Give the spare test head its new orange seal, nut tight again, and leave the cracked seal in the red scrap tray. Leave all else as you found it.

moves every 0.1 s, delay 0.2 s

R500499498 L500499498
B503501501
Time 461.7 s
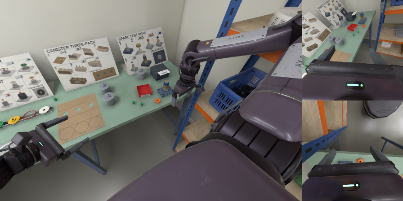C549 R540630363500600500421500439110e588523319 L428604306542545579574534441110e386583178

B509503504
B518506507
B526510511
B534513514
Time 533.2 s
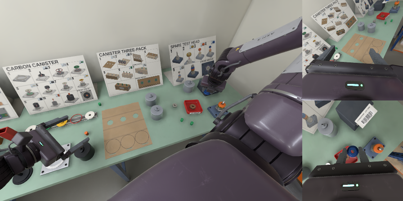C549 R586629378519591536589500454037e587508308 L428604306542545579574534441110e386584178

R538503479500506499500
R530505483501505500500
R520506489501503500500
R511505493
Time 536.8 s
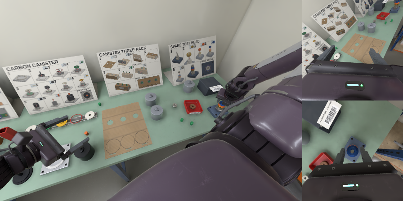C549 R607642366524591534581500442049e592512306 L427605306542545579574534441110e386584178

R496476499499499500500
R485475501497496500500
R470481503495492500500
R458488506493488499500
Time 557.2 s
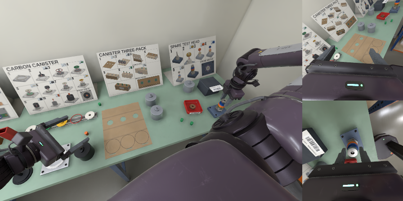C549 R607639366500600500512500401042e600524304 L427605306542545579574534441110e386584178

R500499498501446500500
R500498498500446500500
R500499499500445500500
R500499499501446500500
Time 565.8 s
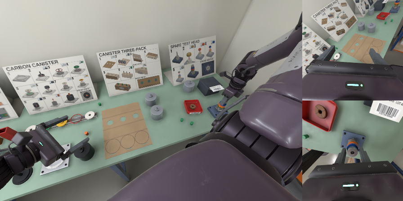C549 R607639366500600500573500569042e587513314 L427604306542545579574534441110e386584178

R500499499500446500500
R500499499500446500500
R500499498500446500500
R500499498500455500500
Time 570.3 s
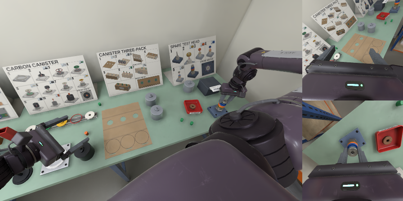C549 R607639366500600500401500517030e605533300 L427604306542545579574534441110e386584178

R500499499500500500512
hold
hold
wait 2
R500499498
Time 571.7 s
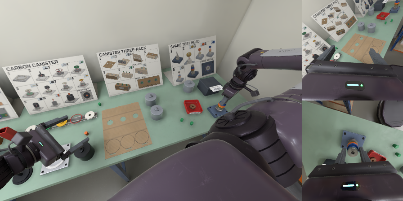C549 R607639366500600500427500431042e603529302 L427604306542545579574534441110e386584178

R500498499501446500500
R500499498501446500500
R500499498500446499500
R499499499500446499500
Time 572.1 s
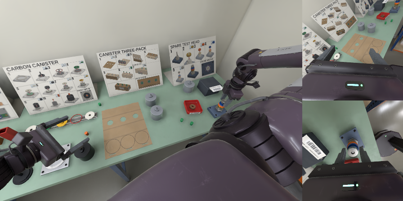C549 R607639366500600500502500400042e601526304 L427605306542545579574534441110e386584178

R499499499500446500500
R500499499500446500500
R500499498501445500500
R500499498501446500500
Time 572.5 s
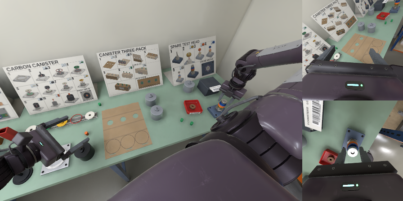C549 R607640366500600500576499435042e597521307 L427605306542545579574534441110e386584178

R500499498500446500500
R500498499500446500500
R500499499500446500500
R500499499500446500500
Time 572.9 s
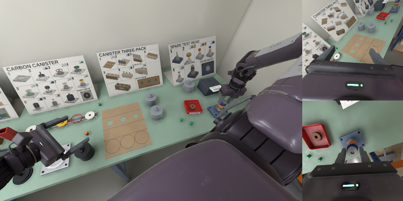C549 R607640366500600500599500513042e592517310 L427605306542545579574534441110e386584178

R500499498500446500500
R500498498500446500500
R499499498500446500500
R499499499500446500500
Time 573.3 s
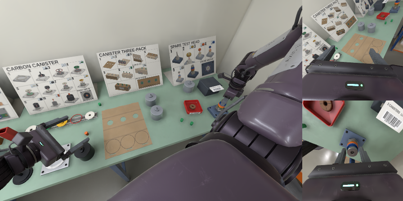C549 R607639366500600500557500582042e585513315 L427605306542545579574534441110e386584178

R500499499500446500500
R501499499500446500500
R500499498500455500500
R500498499500476501500
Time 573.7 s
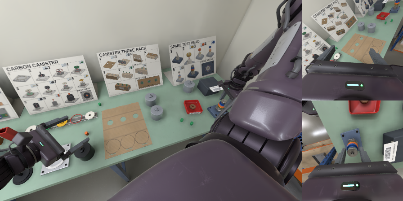C549 R607640366500600500477500597042e578511320 L427605306542545579574534441110e386584178

hold
hold
hold
R500499498500500500460
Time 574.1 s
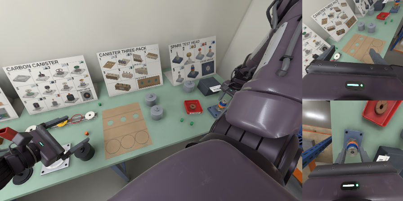C549 R607639366500600500448500585042e574512323 L428605306542545579574534441110e386584178

R499499498500500500460
R499499498500500499460
R500499499
R500499499501500500464
hold
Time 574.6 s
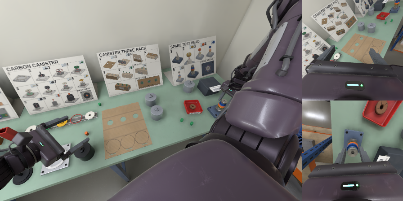C549 R607639366500600500448500585036e574512323 L427605306542545579574534441110e386584178

R500499499500509500500
R501499499500530500500
R501499499501547500500
R501499499501553500500
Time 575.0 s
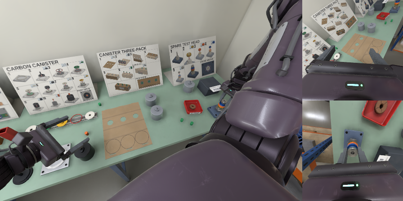C549 R607639366500600500452500588031e574511323 L427605306542545579574534441110e386584178

R501499499501554500500
R501499499501555500500
R501499499501555500500
R501499498501554500500
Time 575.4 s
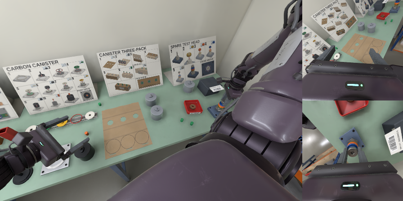C549 R607639366500600500527500596031e582512317 L428605306542545579574534441110e386584178

R500499498501554500500
R500499498500554500500
R500499498500554500500
R500499498500554500500
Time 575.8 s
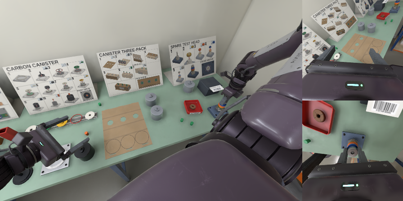C549 R607640366500600500590500544031e589515312 L427605306542545579574534441110e386584178

R500499498500554500500
R500499498500554500500
R500499498500555500500
R500499498500554500500
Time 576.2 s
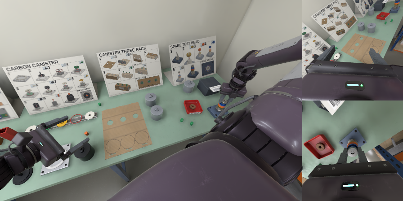C549 R607640366500600500593500463031e595519308 L427605306542545579574534441110e386584178

R500499498500554500500
R500499498500554500500
R500499498500554500500
R500499498500555500500
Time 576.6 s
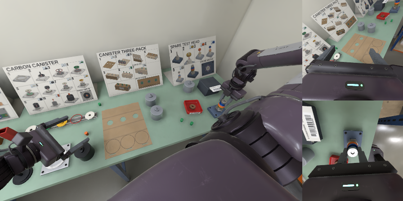C549 R607640366500600500534500406031e599523305 L427605306542545579574534441110e386584178

R500499498500555500500
R500499499500554500500
R500499499500554500500
R500499499500555500500
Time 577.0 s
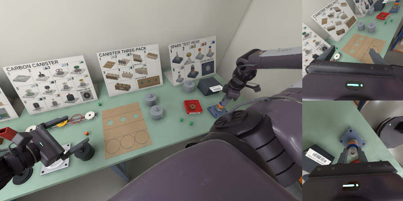C549 R607640366500600500453500412031e602528302 L427605306542545579574534441110e386584178

R500499499500549500500
R500499499501535500500
R500499499500495500500
hold
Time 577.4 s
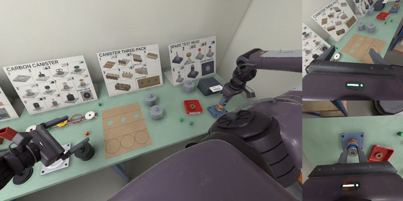C549 R607640366500600500404500471031e604531301 L427605306542545579574534441110e386584178

hold
hold
hold
R500499498500523500500
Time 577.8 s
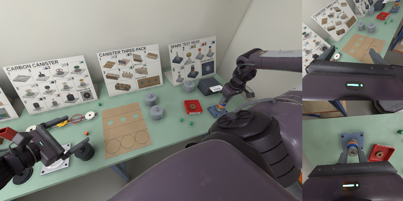C549 R607640366500600499406500467031e604531301 L427605306542545579574534441110e386584178

R500499498500542500500
R500499499501532500500
hold
hold
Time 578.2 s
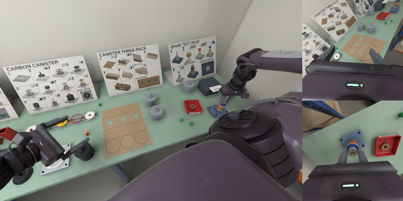C549 R607640366500600500400500503031e605532301 L427605306542545579574534441110e386584178

hold
R500499499500522500500
R500499499500540500500
R500499498500529500500
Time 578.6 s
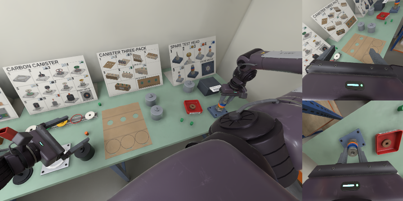C549 R607640366500600500401500512031e605533300 L427605306542545579574534441110e386584178

R500499498500511500500
hold
hold
R500499499500500500529
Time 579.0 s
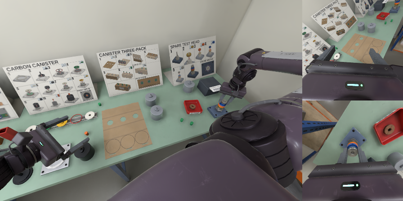C549 R607640366500600500410500544031e606534300 L427605306542545579574534441110e386584178

hold
hold
hold
hold
hold
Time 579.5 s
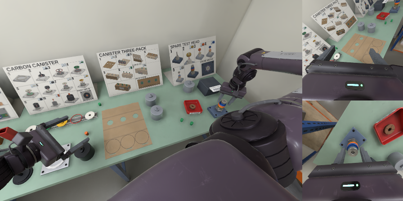C549 R607640366500600500410500544054e606534300 L427605306542545579574534441110e386584178

R500497498
R500490498
R500483498501498499500
R499481498502493498500
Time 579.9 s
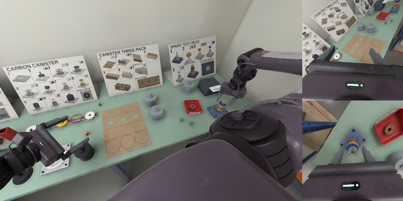C549 R607639366500600500410500544060e606534300 L427605306542545579574534441110e386584178

R499482497503488498500
R499483496504485497500
R497484495504484496500
R496485494504483496500
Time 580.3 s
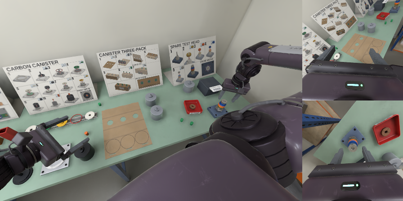C549 R607631365503600504405501532060e606530296 L427605306542545579574534441110e386584178

R496487493504483496500
R495489492503484495500
R494489491503484495500
R494489490503484495500
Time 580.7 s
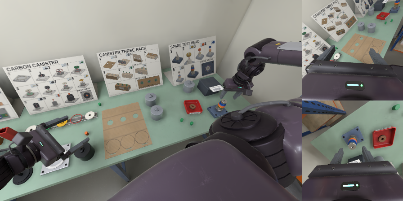C549 R605625363508599511400507507060e606524289 L427605306542545579574534441110e386584178

R494490490503484494500
R494490490503485494500
R494491490502488496500
R494492490502491497500e500497488
